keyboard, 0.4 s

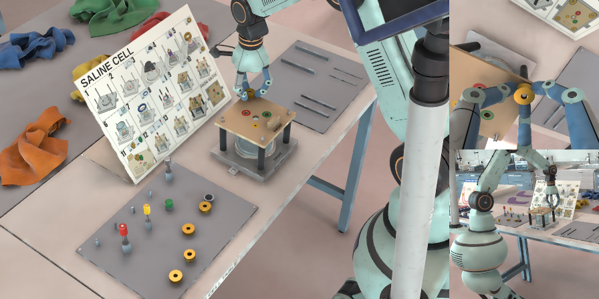R 58 971 1198, 0 100 0, 62 0 78, 24, tips 0 -20 147, 17 10 146, -17 11 147. Base. Camera 1100, 0 70 71, 100 1 0

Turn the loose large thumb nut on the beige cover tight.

> e51 x15
